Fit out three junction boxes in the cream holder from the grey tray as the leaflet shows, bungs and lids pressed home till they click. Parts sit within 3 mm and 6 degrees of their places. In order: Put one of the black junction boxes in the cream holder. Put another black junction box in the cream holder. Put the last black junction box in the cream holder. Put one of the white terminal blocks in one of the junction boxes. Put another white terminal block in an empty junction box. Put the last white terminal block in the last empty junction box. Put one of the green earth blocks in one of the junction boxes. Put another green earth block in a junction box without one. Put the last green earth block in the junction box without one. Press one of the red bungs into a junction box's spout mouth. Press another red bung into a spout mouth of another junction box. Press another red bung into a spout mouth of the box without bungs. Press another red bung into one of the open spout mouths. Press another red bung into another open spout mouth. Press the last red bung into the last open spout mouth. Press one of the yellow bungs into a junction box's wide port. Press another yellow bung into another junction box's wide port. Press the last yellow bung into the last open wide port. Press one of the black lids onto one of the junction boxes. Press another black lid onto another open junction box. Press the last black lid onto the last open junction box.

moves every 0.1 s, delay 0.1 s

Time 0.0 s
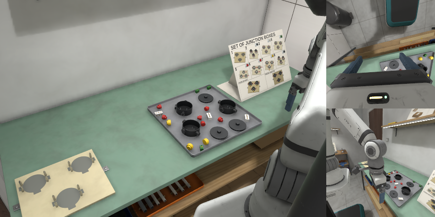C537 R623648447500600500408500461110e590533382

hold
B500500503
B502500509
B504500520
B505500533
R499500501 B507500546
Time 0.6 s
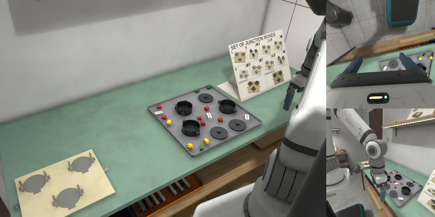C537 R620648450500600500409500459110e589533383

B509501559
R498500501 B510501570
B512501581
B513502591
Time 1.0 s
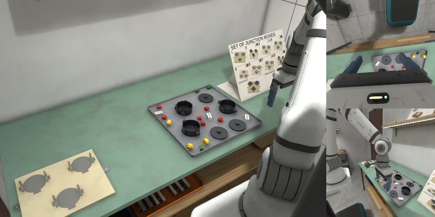C537 R603648458500600500415499448110e581533388

R499500500 B515503600
B514502608
B515504616
B518507617
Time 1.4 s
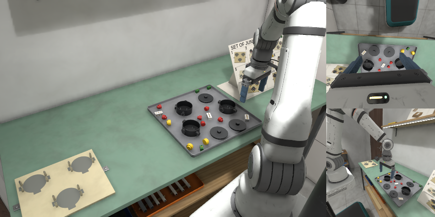C537 R575648465499600500428499431110e567533392

R495500500 B517506615
R499500500500499500500 B514502612
R507500500 B516508606
B517512594
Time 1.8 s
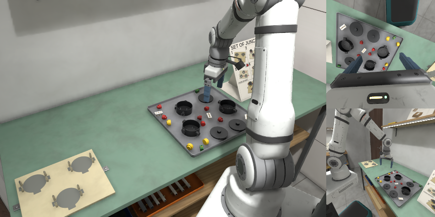C537 R536648466499600499451499413110e548533393

B512506585
B513508584
B515514566
R492500496 B513512560
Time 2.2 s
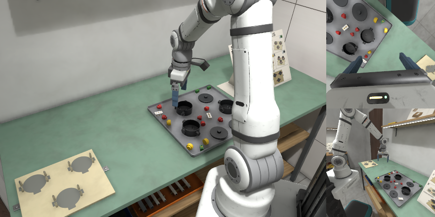C537 R504648458500600500472500404110e535533391

R505500503500501500500 B511511559
B511514547
B508515538
B506514535
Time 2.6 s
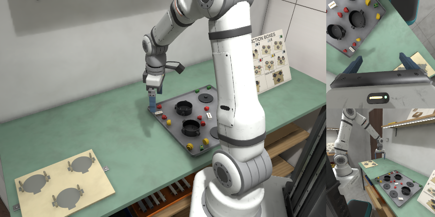C537 R486648451500600500485500401110e526533389

B504515526
B502516513
R500500500
hold
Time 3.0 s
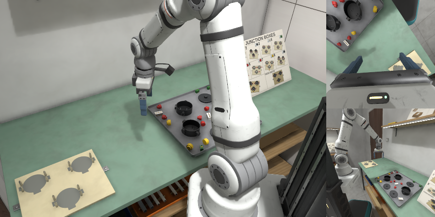C537 R482648449500600500489500401110e523533388

hold
hold
hold
hold
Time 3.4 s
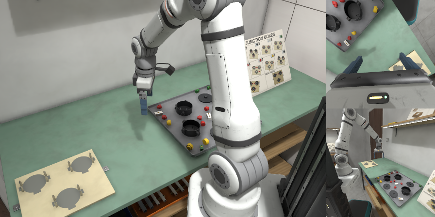C537 R482648449500600500489500401110e523533388

hold
hold
hold
R513497504500504500500 B500500500
R526495508500509500500
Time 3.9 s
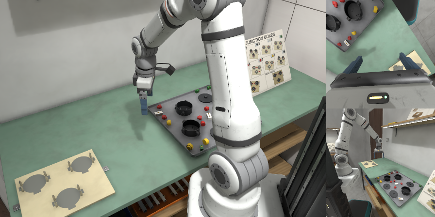C537 R482648449500600500489500401110e524533388

R538493512500512500500
R543492513500514500500
R546491514500515500500
R546491514500515500500
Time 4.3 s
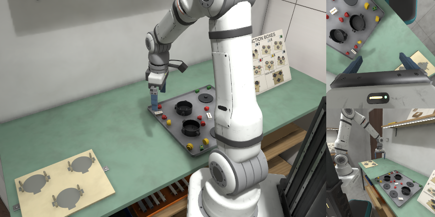C537 R498646454500600499471499404110e531532387

R546491514500514499500
R546491513500514499500
R545492514500515499500
R545492514500515499500
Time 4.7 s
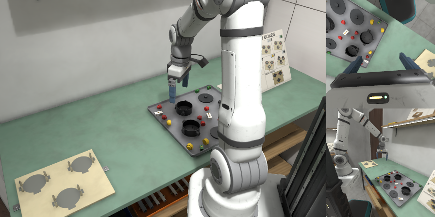C537 R516642460499600499453499412110e537531386

R546491514501515499500
R546491514501514500500
R546491513500515500500
R545492514500515499500
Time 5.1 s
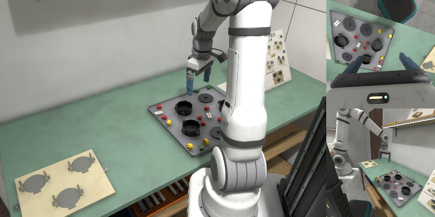C537 R535639466499600500435499424110e542531388

R545492515500515499500
R544492514500514499500
R541492512500513499500
R533494510500511499500
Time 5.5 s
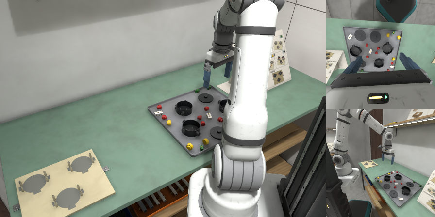C537 R553635472500600500421500439110e547532391

R520496506
R507498502500502500500
hold
R499500500
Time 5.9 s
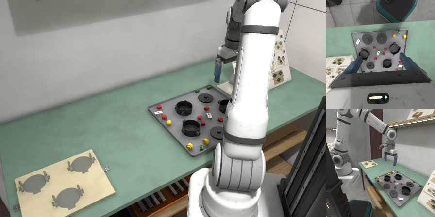C537 R560634474500600500416500445110e548533392

hold
hold
hold
R502509506500502500487
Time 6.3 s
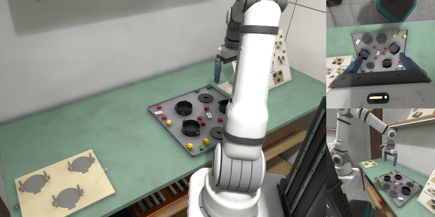C537 R560634474500600500417500445110e548533392

R506520514500505500500
R509530521500507500500
R509533524501508500500
R509534525501509500500
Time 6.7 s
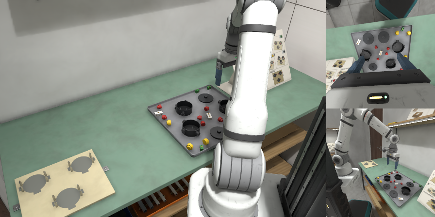C537 R562644481500600500412500452097e550537403

R510535526500509500500
R511535526500509500500
R510535525501509500500
R510534524501509500500
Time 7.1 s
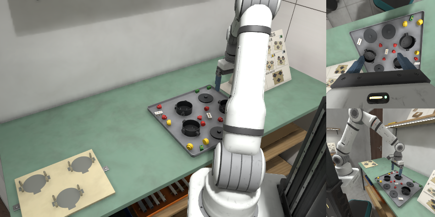C537 R566658492500600500407500464097e554546417

R509535525500509500500
R510535526500508500500
R510535525501508499500
R510534525501509499500
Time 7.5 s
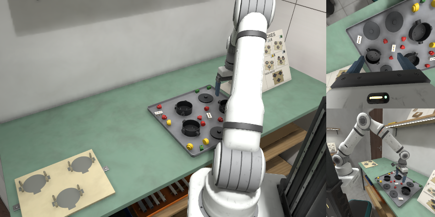C537 R570673502500600500403500475097e557558430

R510535525501509500500
R510535525500509500500
R510534524500508500500
R508530522501507500500
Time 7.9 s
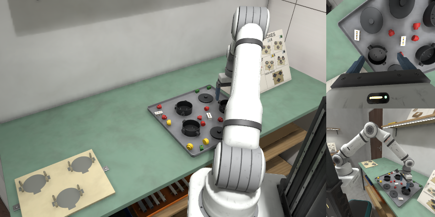C537 R574687512500600499401500488097e560571440

R507525518501506500500
R504514511501504500500
R502505504
hold
